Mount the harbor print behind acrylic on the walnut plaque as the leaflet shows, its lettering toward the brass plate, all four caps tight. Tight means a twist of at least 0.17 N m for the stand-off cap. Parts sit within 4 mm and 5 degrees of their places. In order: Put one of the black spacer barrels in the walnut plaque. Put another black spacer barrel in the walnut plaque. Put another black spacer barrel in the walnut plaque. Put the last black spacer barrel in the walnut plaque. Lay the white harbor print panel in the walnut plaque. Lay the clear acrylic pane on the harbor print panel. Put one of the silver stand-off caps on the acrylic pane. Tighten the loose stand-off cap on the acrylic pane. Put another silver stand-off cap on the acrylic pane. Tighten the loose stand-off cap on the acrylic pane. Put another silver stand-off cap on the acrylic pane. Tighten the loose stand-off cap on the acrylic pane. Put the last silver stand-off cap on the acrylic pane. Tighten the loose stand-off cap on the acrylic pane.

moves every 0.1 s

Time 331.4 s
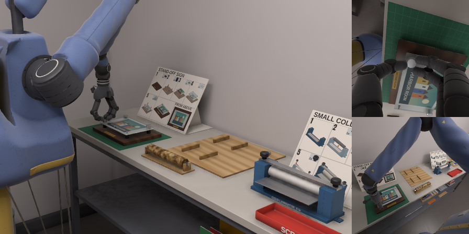C517 R411682822500600500567500575014t500481659i515519660m485516662e450523746

Rm500496499
Rt500503498i500498499m500497497
Rt500504498i500497499m500496497
Rt500504498
hold
Rt500504498i500496499m500495497
Rt500505498i500496498
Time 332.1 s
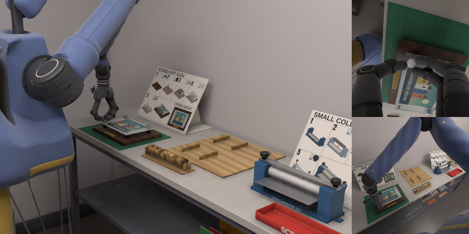C517 R411682822500600500567500575013t500482658i515519660m485515661e450523746

R498499500500511500500i500495498m500494497
R497499500500532500500t500506497m500493496
R497499501500548500500
R497499501500554500500
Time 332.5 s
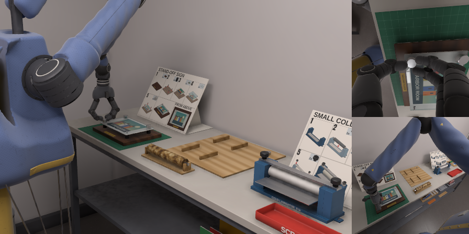C517 R411682822500600500590500543013t500482658i515519660m485515661e456527746

R497499501500554500500
R497499501500554500500
R498500501500553500500
R498500501500553499500
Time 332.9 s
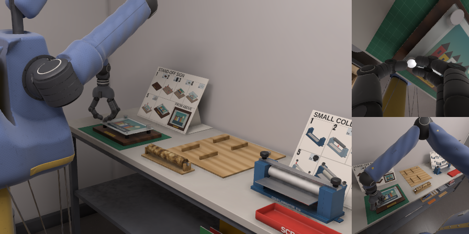C517 R411682823500600500597500476013t500482658i515519660m485515661e466537746

R498500501500553499500
R498500501500554500500
R499500501500553500500e515525501
R499500501500553500500
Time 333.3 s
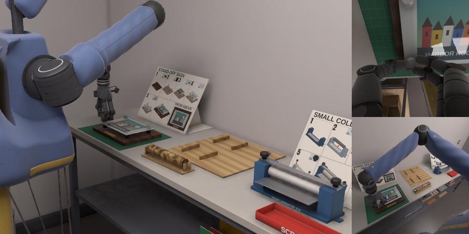C517 R411682823499600500544500410013t500482658i515519660m485515661e473548747

R499500501500553499500
R499500500500554500500
R499500500500553500500e511524501
R499500500500552500500
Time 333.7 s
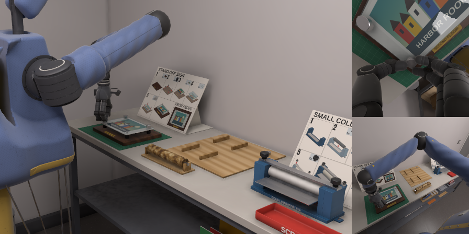C517 R411682824500600500469500405013t500482658i515519660m485515661e479557747

R499500500500551499500
R499500500500551500500
R499500499500551500500e507519500
R499500499500551500500
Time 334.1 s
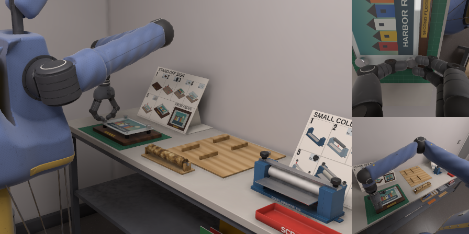C517 R412682823500600500413500451013t500482658i515519660m485515661e482565747

R499500499500552500500
R499500499500551500500
R499500499500551500500
R498500499500550500500e503517501
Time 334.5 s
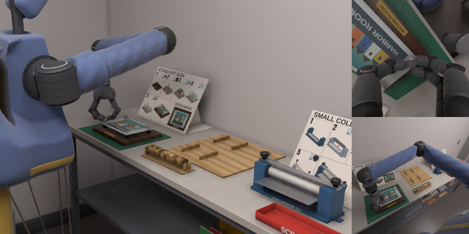C517 R412682823500600500403500523013t500482658i515519660m485515661e485574746

R498500498500548500500e500499500
R498500498500545500500i500495497m500495497e497494501
R498500498500544500500
R497499499500543500500e502508500
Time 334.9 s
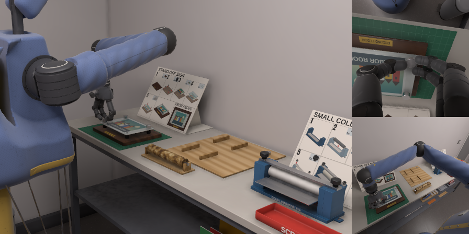C517 R412682823500600500439500579013t500482658i515519660m485515661e485574746

R497500499500543500500e498496501
R497500499500545500500
R497499499500548500500e502510500
R497499499500545500500t500504498i500496498m500496498
